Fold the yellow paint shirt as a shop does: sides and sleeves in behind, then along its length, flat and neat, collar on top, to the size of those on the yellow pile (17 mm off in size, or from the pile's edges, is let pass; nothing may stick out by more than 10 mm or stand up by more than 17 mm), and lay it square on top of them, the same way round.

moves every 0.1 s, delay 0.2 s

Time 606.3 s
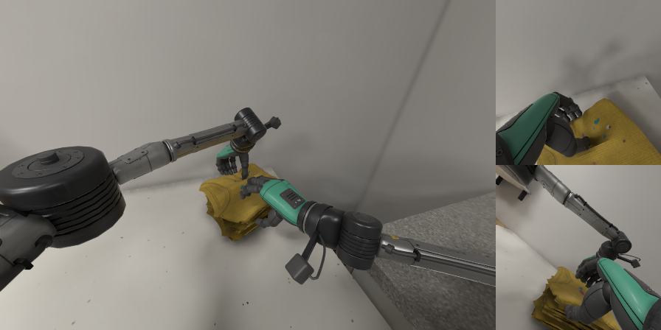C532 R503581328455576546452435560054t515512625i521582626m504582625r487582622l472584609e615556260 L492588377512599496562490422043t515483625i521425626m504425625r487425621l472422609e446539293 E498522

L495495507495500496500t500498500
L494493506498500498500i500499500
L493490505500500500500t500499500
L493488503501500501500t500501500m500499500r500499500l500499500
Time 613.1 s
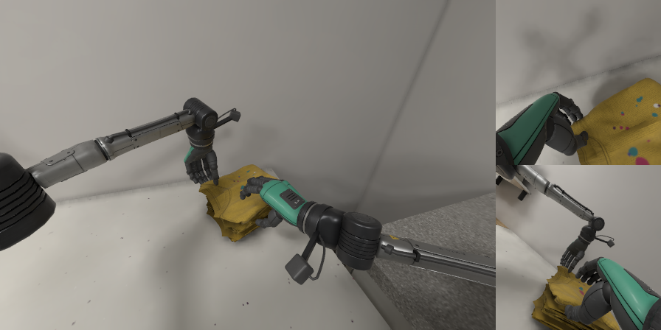C532 R503581328455576546452435560054t515512625i521582626m504582625r487582622l472584609e615556260 L472585366526594477558466426027t516473623i521432625m504429625r487433622l472431609e423539290 E498522

L500479500t499504501i500497501m500499501r500495500l500496500e502488500
L500480498t500507500i500494500m500495500r500493500l500493500e499488499
L500484496500501499500t500501500i500500499m499500500r500499500l500499500
L499485495500503498500t500506500i500494500m500494500r500494500l500494500
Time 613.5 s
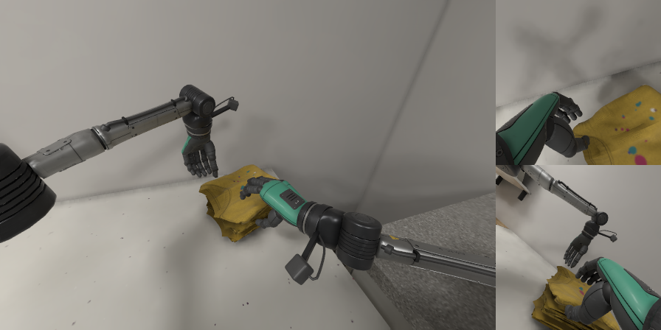C532 R503581329455576546452435560054t515512625i521582626m504582625r487582622l472584609e615556260 L472577367526594477558466426039t515480624i521426626m504426625r487426622l472424610e423535290 E498522

L499482495501504498500t500501500i500499500m500498500r500499500l500497500
L499481494501503498500t500505500i500494500m500494500r500495500l500495500
L500480493500503498500t500501500i500499500m500499500r500499500l500495500
L499482494500503498500t500506500i500494500m500495500r500494500
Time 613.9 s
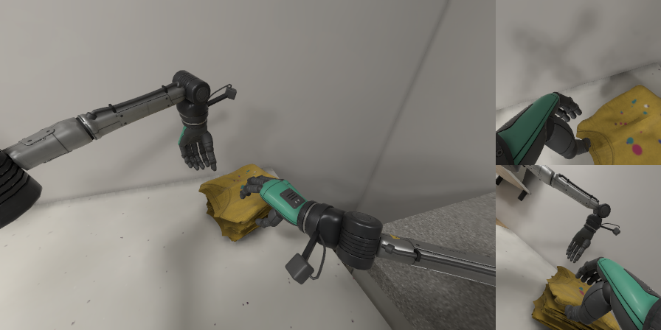C532 R503581328455576546452435560054t515512625i521582626m504582625r487582622l472584609e615556259 L472570364528593477554465423048t515484624i521422625m504421625r487421622l472418610e420532289 E498522

L499485495500503498500t500510500i500490500m500491500r500490500l501493499
L499491496m500491500
L500496498500501499500l500496499
hold
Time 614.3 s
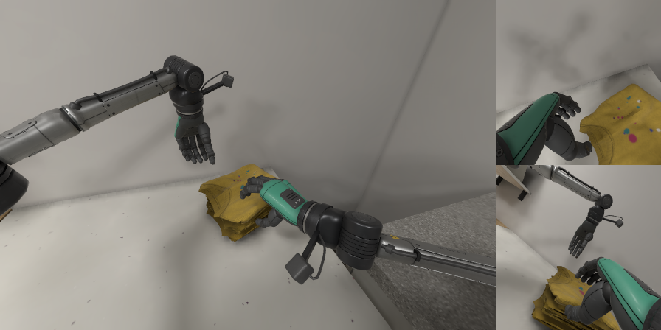C532 R503581328455576546452435560054t515512625i521582626m504582625r487582622l472584609e615556259 L472564362529593476550464421066t515494624i521412625m504412625r487412622l473409609e418531288 E498522

L500500500
Rt500502500i500499500m500499500r500499500l500499500
R500501501499500499500t500504500r500498500l500498500
R500502503497501497500t500501500r500499500l500499500
R500502504497501496500i500499500m500499500r500499500l500499500
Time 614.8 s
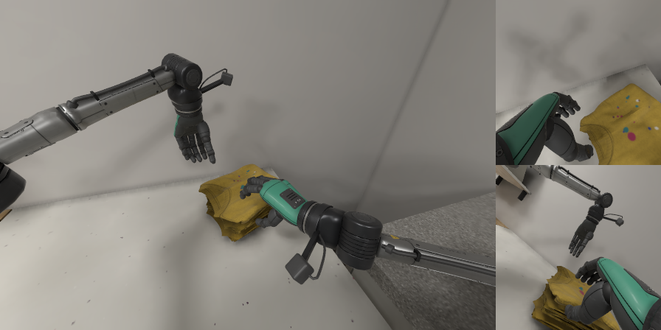C532 R503581328455577546452436560052t515514625i521581626m504581625r487582622l472583609e615556260 L472564362529593476550464421070t515495624i521411625m504411625r487410622l472409608e418531288 E498522

R500502505497501496500m500499500r500499500
R499503505496500497500t500501500i500497500m500497500r500497500l500498500
R499503504495500496500t500505499m500499499
R498504504494500495500t499500500i500499500m500499500r500499500
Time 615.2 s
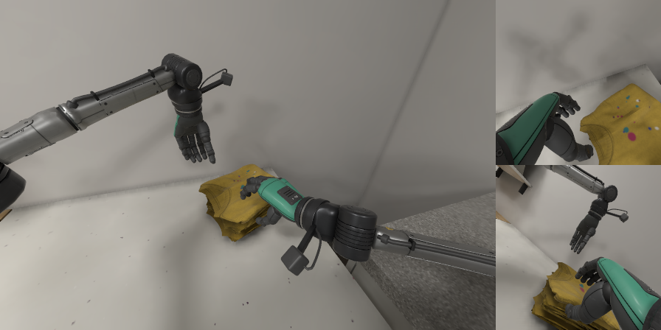C532 R503582330459581542450442564050t515514625i521580626m504580626r487580622l472582609e614554263 L472564362529593476550464421070t515495624i521411625m504411625r487410622l472409608e418531288 E498522

R497503504494500495500t499500500i500499500m500499500
R497504504494500495500t500501500i500498499m500500501r500499500l500499500
R497504503493501495500t500506499i500496499m500499500
R497504503493500494500t500501500i500499500m500499500l500499500
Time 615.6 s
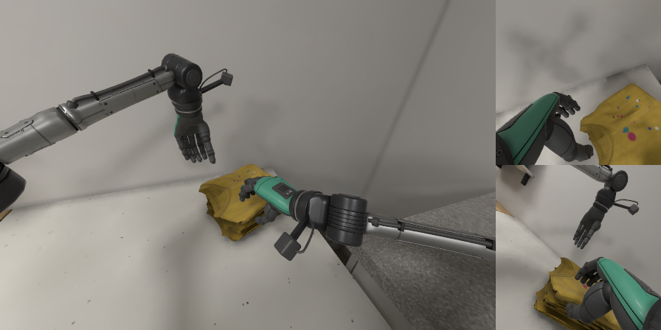C532 R502584332465587535446451568047t515516624i521577626m504578625r487579622l472580609e612551267 L472564362529593476550464421070t515495624i521411625m504411625r487410622l472409608e418531288 E498522

R497504503493500494500t500500501r500499500l500499500
R497503503493500494500t500499500m500498500r500498500l500498500
R497504503492500494500l500499500
R497504504491500493500t500501500i500499500m500499500r500498500l500498500
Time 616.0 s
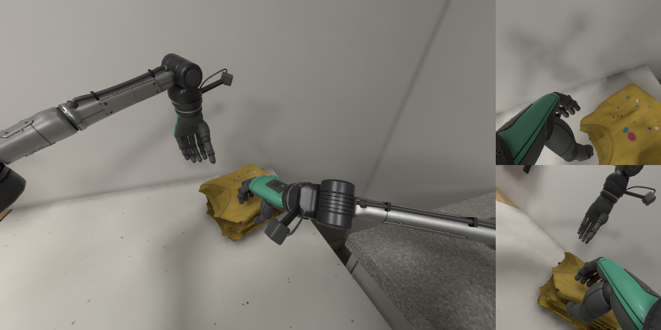C532 R501586333473593526443463573044t515518625i521576625m504577625r487577622l472579609e608548271 L472564362529593476550464421070t515495624i521411625m504411625r487410622l472409608e418531288 E498522

R497504504491500492500t500505500i500497500l500499500
R497503504491500492500t500499500i500499500
R497503504491500493500t500499500m500499500e486489513
R497502503493500494500
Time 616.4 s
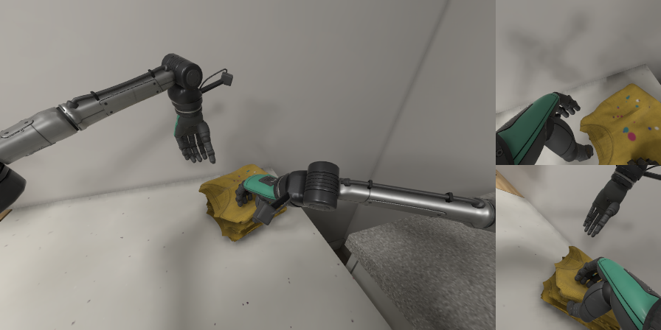C532 R500589334484598512439480577041t515519624i521575625m504576625r487575622l472578609e603544277 L472564362529593476550464421070t515495624i521411625m504411625r487410622l472409608e418531288 E498522

R496501504495500496500
R496501504497500497500
R497500504
R497500503
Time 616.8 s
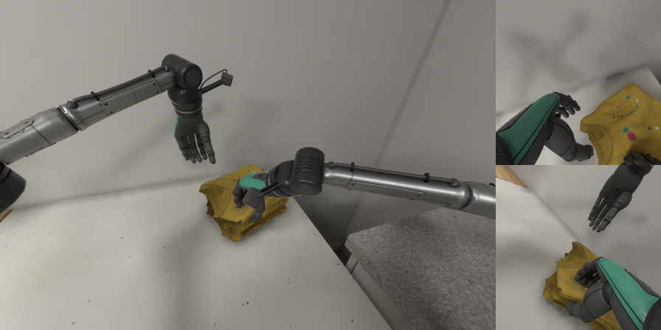C532 R499589336489599505438489578041t515519624i521575625m504575625r487575622l472578609e599542281 L472564362529593476550464421070t515495624i521411625m504411625r487410622l472409608e418531288 E498522

R497500503
R497500504
R497499504
R497499504
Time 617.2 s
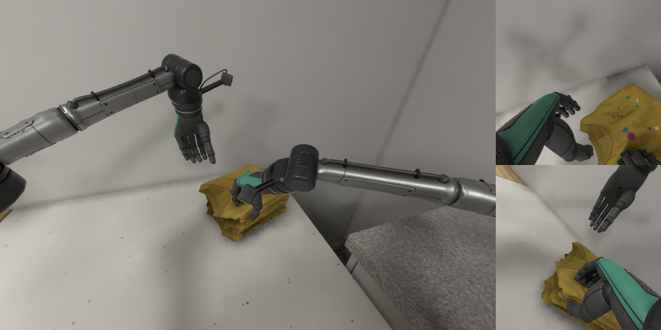C532 R498589337489599506438489578041t515519624i521575625m504575625r487575622l472578609e597542282 L472564362529593476550464421070t515495624i521411625m504411625r487410622l472409608e418531288 E498522

R497500503
R497500503
hold
hold
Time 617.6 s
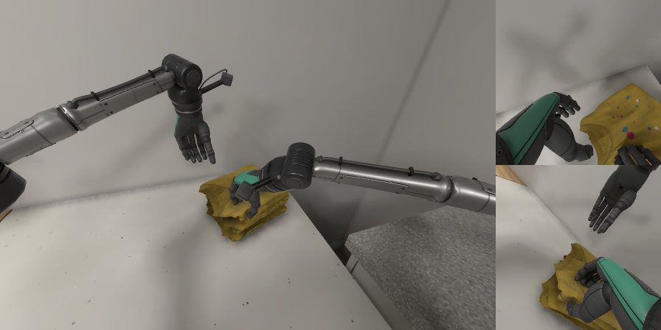C532 R497589338489599506438489578041t515519624i521575625m504575625r487575622l472578609e596542283 L472564362529593476550464421070t515495624i521411625m504411625r487410622l472409608e418531288 E498522

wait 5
R500500500500500501500t500499500i500501500m500501500r500501500l500501500
R501499500504500504500
R502498499508501507500t500498500i500502500m500502500r500503500l500502500
R503498498511501509500m500502500r500502500
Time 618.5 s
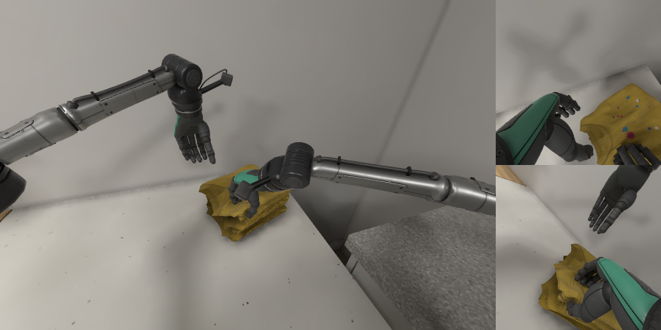C532 R497589338488599506438488578042t515518624i521575626m504575625r487576622l472578609e596543282 L472564362529593476550464421070t515495624i521411625m504411625r487410622l472409608e418531288 E498522

R502498497513500510500t500498500i500502500m500502500r500502500l500502500
R502497497514500511500t500497500i500503500m500503500r500502500l500503500
R501497497513500511500i500502500m500502500r500502500
R501497498512500510500t500497500i500503500m500503500r500503500l500503500
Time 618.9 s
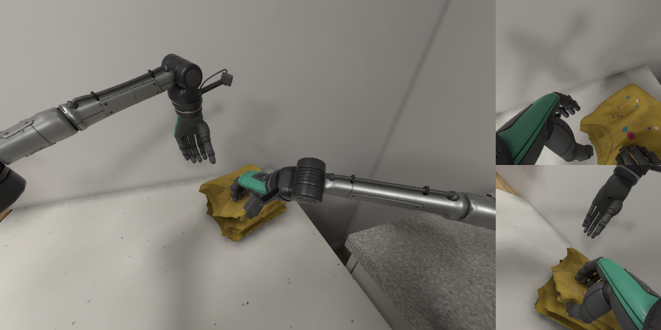C532 R497588338476595522442468575046t515516624i521578625m504578625r487578622l472580609e603548277 L472564362529593476550464421070t515495624i521411625m504411625r487410622l472409608e418531288 E498522

R500498500510499508500t500497500
R499499502507500505500
R498500503503500503500t501498500
R497500503
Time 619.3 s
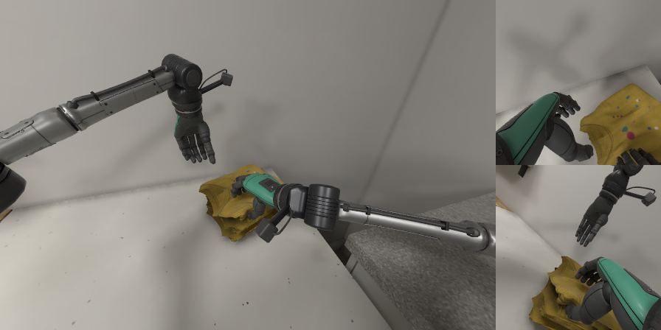C532 R497587339464586536447449568053t515512624i521581625m504581625r487581622l472584609e606554272 L472564362529593476550464421070t515495624i521411625m504411625r487410622l472409608e418531288 E498522

R496501504t501500500
R496500504
R497500504
R497500504t500501500
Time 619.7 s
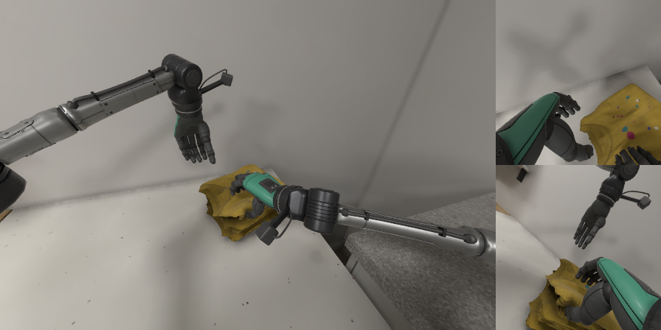C532 R495587340463585537448448567054t515512624i521581625m504581625r487581622l472584609e605555273 L472564362529593476550464421070t515495624i521411625m504411625r487410622l472409608e418531288 E498522

R497500504501500500500
hold
hold
Rt499501500
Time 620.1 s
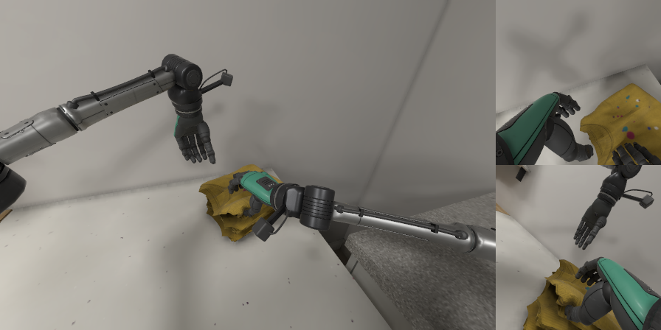C532 R494587341463585538447447567054t516512624i521581625m504581625r487581622l472584609e604555274 L472564362529593476550464421070t515495624i521411625m504411625r487410622l472409608e418531288 E498522

hold
Rt499501500
R500499500
R501497499501500501500
R502495498503500502500e503499497
R503495496503500502500
R504495494504500503500t500499500
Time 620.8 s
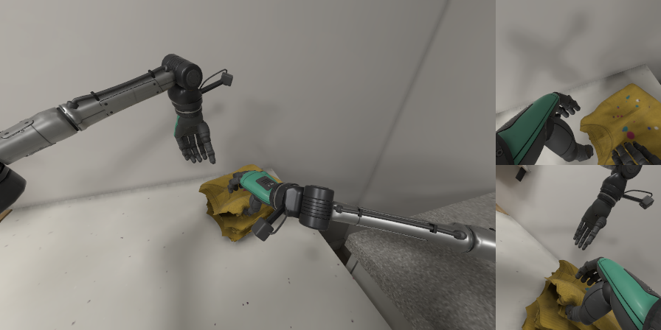C532 R495586341462584539448446566053t515513624i521581625m504581625r487581622l472584609e605555273 L472564362529593476550464421070t515495624i521411625m504411625r487410622l472409608e418531288 E498522

R505496492504500503500
R507497491504500503500
R508497490504500503500
R509499489504500503500
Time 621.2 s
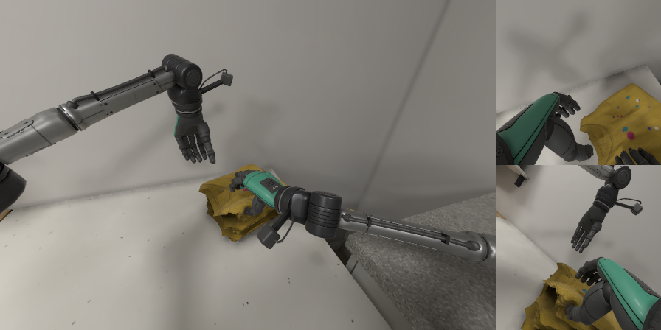C532 R496584339459580543450441563054t515512624i521581625m504581625r487581622l472584609e608557269 L472564362529593476550464421070t515495624i521411625m504411625r487410622l472409608e418531288 E498522

R509498488504500503500
R509498487503500503500
R510496488503500502500
R510496489
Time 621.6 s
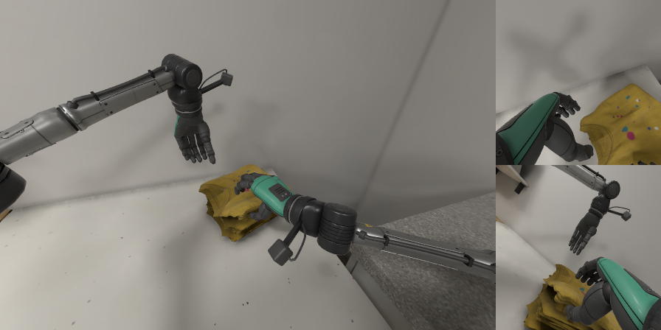C532 R500583335456576548453435560054t515512624i521581625m504581625r487581622l472584609e612559263 L472564362529593476550464421070t515495624i521411625m504411625r487410622l472409608e418531288 E498522

R509495490
R508495490499500500500
R510494490498500500500
R511493490498500499500
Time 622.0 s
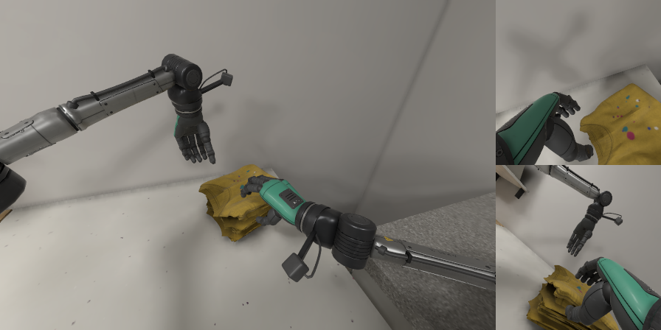C532 R504581330455575549454433559054t515512624i521581625m504581625r487581622l472584609e615558258 L472564362529593476550464421070t515495624i521411625m504411625r487410622l472409608e418531288 E498522

R511494490
R508495492499500499500
hold
hold
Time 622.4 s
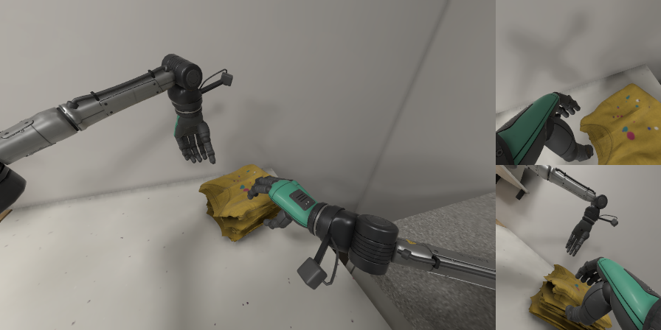C532 R508579326456576548453435560054t515512624i521581625m504581625r487581622l472584609e619554254 L472564362529593476550464421070t515495624i521411625m504411625r487410622l472409608e418531288 E498522

hold
hold
L501499497502501502500
L502499493505502503500
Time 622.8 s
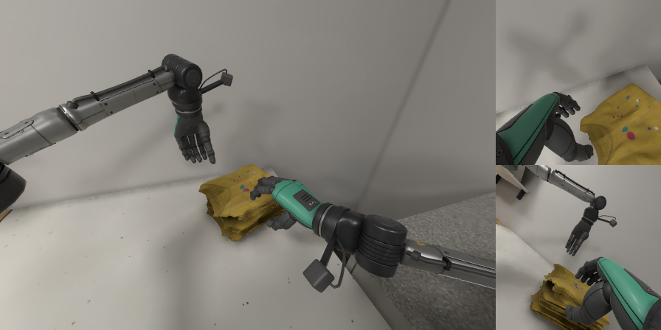C532 R508579326456576547453436560054t515512624i521581625m504581625r487581622l472584609e619554253 L472564362529593476550464421070t515495624i521411625m504411625r487410622l472409608e418531288 E498522

L503498490507503504500
L503498489508503505500
L504498488509503505500
L504499488509504506500
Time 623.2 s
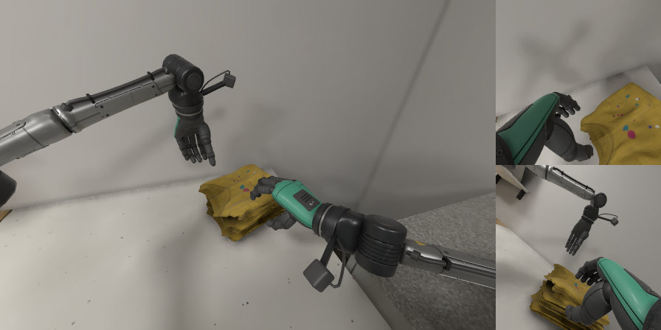C532 R508579326456576547453436560054t515512624i521581625m504581625r487581622l472584609e619554254 L472564359523596483549474417070t515495624i521411625m504411625r487410622l472409608e414531286 E498522

L503499488509504506500
L503499488508503505500e490495494
L503499489507503504500
L503499492505503504500
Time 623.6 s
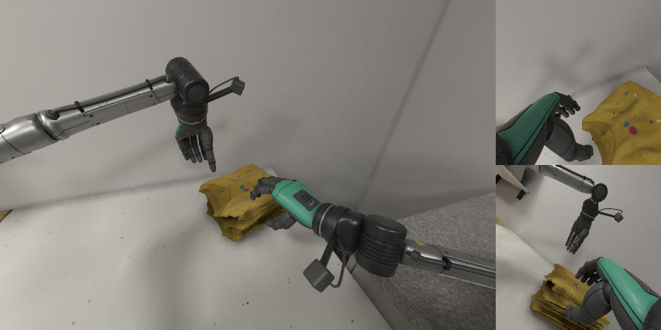C532 R508579326456576547453436560054t515512624i521581625m504581625r487581622l472584609e619554254 L473563356516599494546487412070t515495624i521411625m504411625r487410622l472409608e410530284 E498522

L502500496503502502500
L501500498
hold
hold
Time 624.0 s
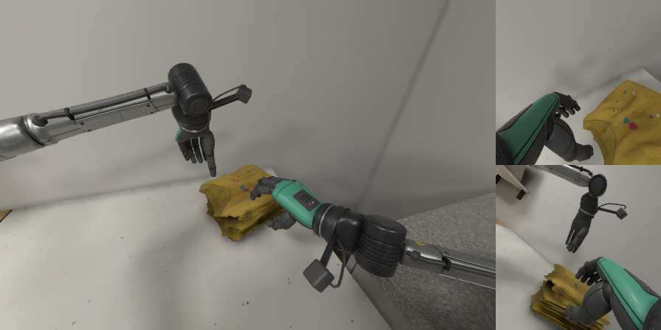C532 R508579326456576547453436560054t515512624i521581625m504581625r487581622l472584609e619554254 L474563353512599500544495410070t515495624i521411625m504411625r487410622l472409608e408529283 E498522

R498501500i500501500m500501500r500501500
R496502501
R494504501
R493505502
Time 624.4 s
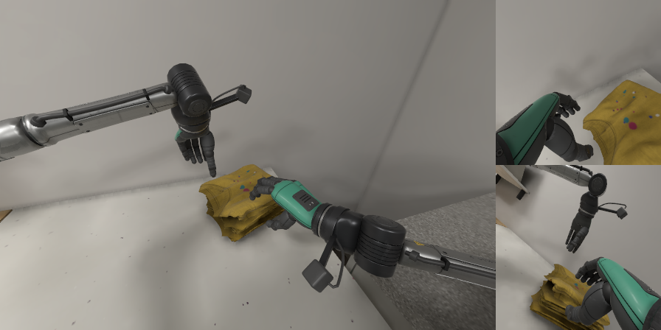C532 R508579326456576547453436560054t515512624i521582625m504582625r487582622l472584609e618554254 L474563353512599500544495410070t515495624i521411625m504411625r487410622l472409608e408529283 E498522

R492505502500500499500
R492506502
R492506502
R492506502501500500500
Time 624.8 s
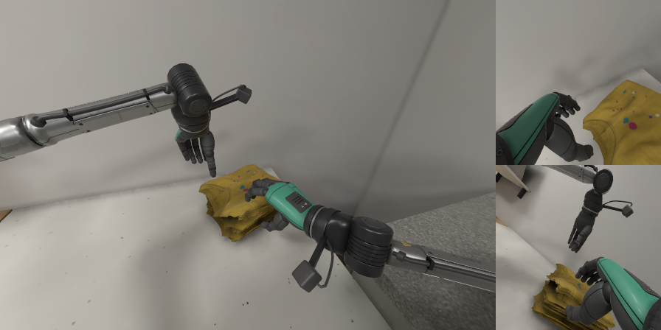C532 R505581327457577547452436560054t515512624i521582625m504582625r487582622l472584609e616557257 L474563353512599500544495410070t515495624i521411625m504411625r487410622l472409608e408529283 E498522

R492505502
R492505502
R493504502
R495504501500501499500
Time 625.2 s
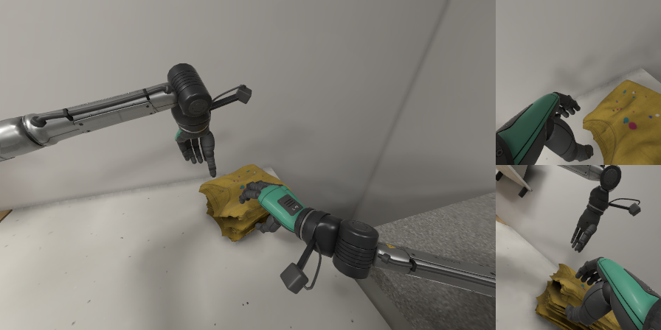C532 R501584328457576548452436560054t515512624i521582625m504582625r487582622l472584609e614560260 L474563353512599500544495410070t515495624i521411625m504411625r487410622l472409608e408529283 E498522

Re498499504
R499501500500500500500
hold
hold
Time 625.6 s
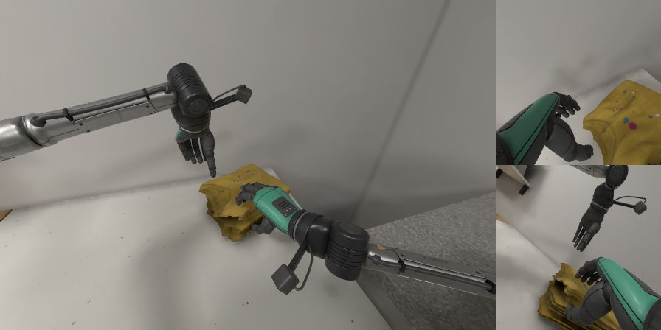C532 R500585328458577548452436560054t515512624i521582625m504582625r487582622l472584609e613560261 L474563353512599500544495410070t515495624i521411625m504411625r487410622l472409608e408529283 E498522

hold
R500500500
R500502500
R500504500
R500505500
R500505500
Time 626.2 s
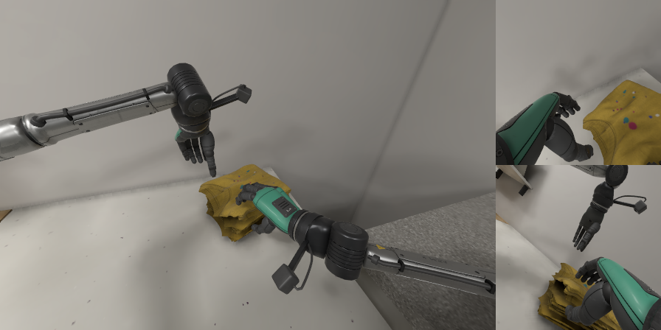C532 R500586328457577548452436560054t515512624i521582625m504582625r487582622l472584609e612561261 L474563353512599500544495410070t515495624i521411625m504411625r487410622l472409608e408529283 E498522

R500505500
R499506500
R499506501
R499506501
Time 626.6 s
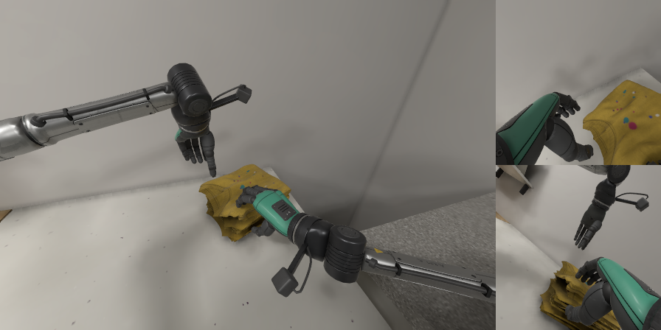C532 R500588328457577548452436560054t515512624i521582625m504582625r487582622l472584609e612562261 L474563353512599500544495410070t515495624i521411625m504411625r487410622l472409608e408529283 E498522

R500505500
R500505500
R500506500
R500506500
